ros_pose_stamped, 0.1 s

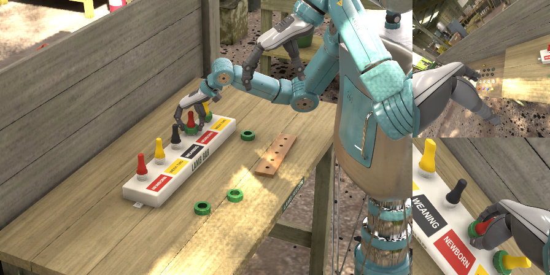R 491 -437 72, 0 1 -100, 88 -48 -1, 39, tips 14 20 124, 24 74 125, 7 74 125. L 458 251 530, 0 0 -100, -100 0 0, 96, tips 15 12 123, 21 -106 124, 4 -106 125. Base. Camera 885 1429 1087, -20 -85 -48, -97 24 -2
right_pose: {position: {x: 0.4910, y: -0.4370, z: 0.0720}, orientation: {x: -0.859, y: -0.512, z: -0.001, w: 0.004}}
right_gripper: {position: 0.0393}
right_thumb: {thumb_x: 0.0140, thumb_y: 0.0196, thumb_z: 0.1241}
right_index: {index_x: 0.0242, index_y: 0.0735, index_z: 0.1248}
right_middle: {middle_x: 0.0067, middle_y: 0.0742, middle_z: 0.1245}
left_pose: {position: {x: 0.4580, y: 0.2505, z: 0.5301}, orientation: {x: 0.707, y: -0.707, z: 0.002, w: 0.001}}
left_gripper: {position: 0.0960}
left_thumb: {thumb_x: 0.0152, thumb_y: 0.0120, thumb_z: 0.1231}
left_index: {index_x: 0.0212, index_y: -0.1057, index_z: 0.1242}
left_middle: {middle_x: 0.0041, middle_y: -0.1062, middle_z: 0.1253}
base: {forward: 0.0000, left: 0.0000, turn_left: 0.000}

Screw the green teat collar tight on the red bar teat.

right_pose: {position: {x: 0.4920, y: -0.4383, z: 0.0721}, orientation: {x: -0.958, y: -0.286, z: -0.001, w: -0.001}}
right_gripper: {position: 0.0244}
right_thumb: {thumb_x: 0.0166, thumb_y: 0.0414, thumb_z: 0.1192}
right_index: {index_x: 0.0228, index_y: 0.0637, index_z: 0.1230}
right_middle: {middle_x: 0.0063, middle_y: 0.0640, middle_z: 0.1217}
left_pose: {position: {x: 0.4584, y: 0.2504, z: 0.5298}, orientation: {x: 0.707, y: -0.707, z: 0.002, w: 0.001}}
